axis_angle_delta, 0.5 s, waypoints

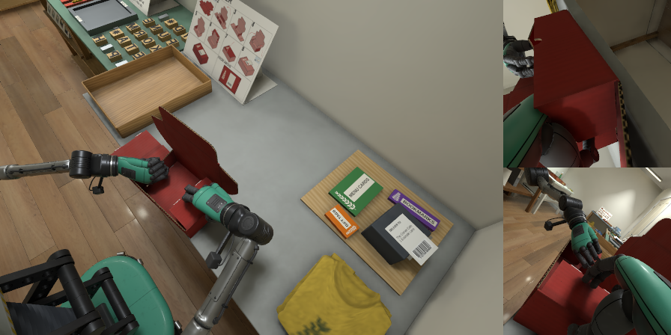R 512 -76 81, -6 41 -91, -17 89 42, 61, tips 15 9 125, 24 85 125, 6 85 125, -10 40 66, -21 39 60. L 521 128 43, 90 15 -40, -17 99 -1, 0, tips 19 -36 107, 19 -50 108, 6 -45 62, -10 -43 56, -22 -42 51. Base. Camera 422 -355 734, 37 37 -85, 76 -65 4

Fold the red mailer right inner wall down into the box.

right position: -0.6 0.5 -1.0; rotation: -0.90 -0.41 -0.14 13.7; gripper: 5.0; thumb: 0.0 0.4 0.0; index: 0.0 -0.7 0.0; middle: 0.0 -0.5 0.0; ring: 0.0 0.0 0.0; little: 0.0 -0.1 0.0
left position: 0.0 0.0 -0.4; gripper: 0.1; thumb: 0.4 -2.0 -1.3; index: 0.5 2.0 -1.9; middle: 0.0 0.0 0.0; ring: 0.0 0.1 0.0; little: 0.1 0.1 0.1
base: 0.0 0.0 0.0
